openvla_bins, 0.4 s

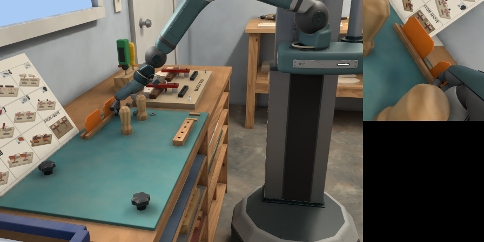R -192 -15 1266, 3 92 39, -99 9 -13, 20, tips 17 22 106, 17 71 108, 6 43 74. Base. Camera 1284, -3 -92 -39

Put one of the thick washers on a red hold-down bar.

127 129 129 128 128 128 35 129 132 128 129 124 128 128 128 128 128 128 128
